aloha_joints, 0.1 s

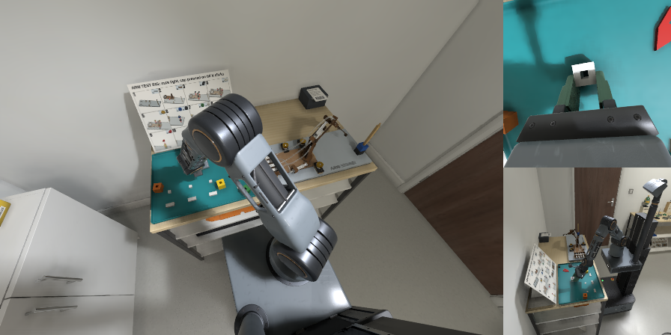R joints -33 37 112 -78 17 106, 513 232 31, 53 0 -85, 2 -100 1, 29. Torso joints 466. Base. Camera 9 146 682, 54 -17 -82, -30 -95 0
[-0.580, 0.640, 1.953, -1.366, 0.299, 1.843, 0.31, 0.466, 0.000, 0.000, 0.000]

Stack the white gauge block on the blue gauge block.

[-0.569, 0.566, 1.984, -1.233, 0.306, 1.695, 0.00, 0.466, 0.000, 0.000, 0.000]
